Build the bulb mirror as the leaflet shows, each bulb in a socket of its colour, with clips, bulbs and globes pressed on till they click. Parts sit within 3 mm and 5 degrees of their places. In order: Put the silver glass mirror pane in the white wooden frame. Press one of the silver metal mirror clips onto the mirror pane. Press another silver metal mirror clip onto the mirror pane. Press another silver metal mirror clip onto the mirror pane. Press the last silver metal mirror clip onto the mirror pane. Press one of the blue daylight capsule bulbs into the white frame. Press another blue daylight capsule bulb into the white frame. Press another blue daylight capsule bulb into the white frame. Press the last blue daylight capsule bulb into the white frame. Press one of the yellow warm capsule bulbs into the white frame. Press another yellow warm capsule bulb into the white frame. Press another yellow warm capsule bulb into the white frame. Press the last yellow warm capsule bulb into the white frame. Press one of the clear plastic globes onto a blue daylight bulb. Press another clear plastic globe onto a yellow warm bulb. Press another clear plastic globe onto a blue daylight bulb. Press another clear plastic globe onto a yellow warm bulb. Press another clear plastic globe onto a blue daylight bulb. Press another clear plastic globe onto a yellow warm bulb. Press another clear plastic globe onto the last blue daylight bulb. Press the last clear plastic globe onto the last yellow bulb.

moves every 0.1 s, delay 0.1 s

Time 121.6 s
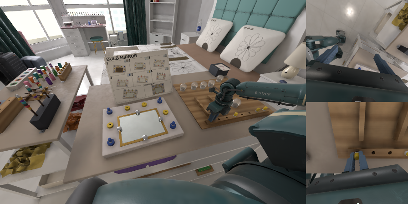C542 R582625351501600500590500544013e619542293 L397565257500600500450500587110e372529189 E474542

R473464508500499500500
R458476513500498500500
R449490516
R445498517499499501500e473496542
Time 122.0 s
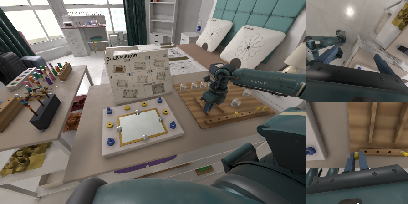C542 R569612355500600500589500546013e617542297 L397564258500600500450500586110e372529189 E474542

R444500517500499501500e468493542 Le500499499
R445500517500499501500
R444499518500498500500
R444500518
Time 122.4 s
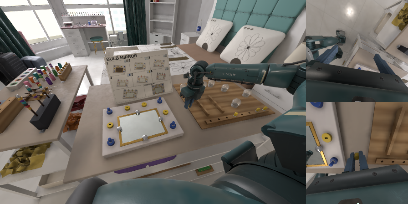C542 R546612363500600499588500547013e604540315 L397565258500600500450500587110e372529189 E474542

R444500518501499501500
R444500517500499501500
R444500517500498501500
R445500517
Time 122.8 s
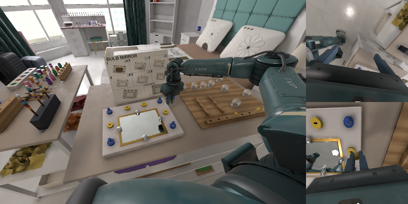C542 R522612371500600499587500549013e585540328 L397565258500600500450500587110e372529189 E474542

R446500517e447501518
R449500517501499500500e449501513
R453501515e450502509
R462504512500499500500
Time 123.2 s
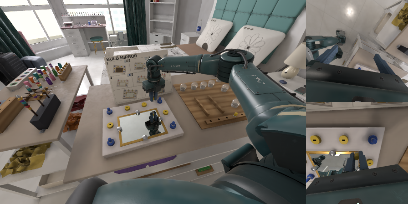C542 R500612378500600500587500550013e563540336 L397565257500600500450500587110e372528189 E474542

R470505510500499501500
R482507506
R491508503
hold
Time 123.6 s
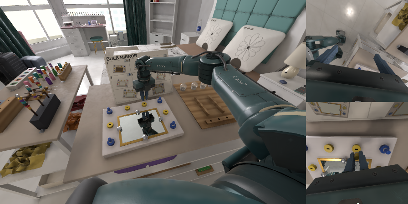C542 R489615382500600500586500551013e548543337 L397564258500600500450500587110e372528189 E474542

R499502500
hold
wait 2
R501506500
R501512500
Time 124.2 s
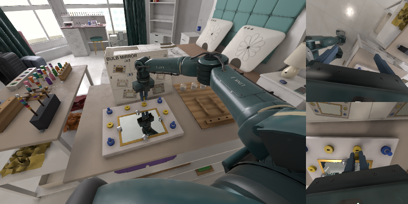C542 R489616382499600500586500551013e547543337 L397564258500600500450500587110e372529189 E474542

R500514500
R500511500
R500510500
R500509500
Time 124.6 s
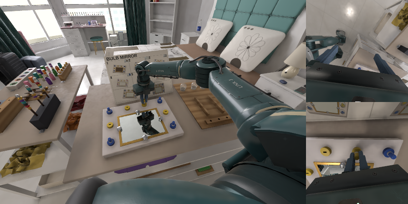C542 R489621382499600500586500551013e546546337 L397564258500600500450500587110e372529189 E474542

R500508501
hold
R500501501
hold
R500502501
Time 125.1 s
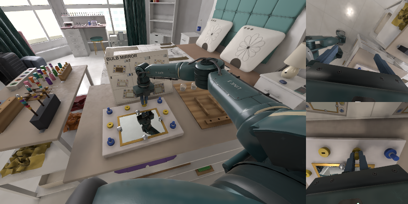C542 R489623382499600500586500551013e546547337 L397564258500600500450500587110e372529189 E474542

R501505501
R501509500
R502513500
R502517500
R503517500
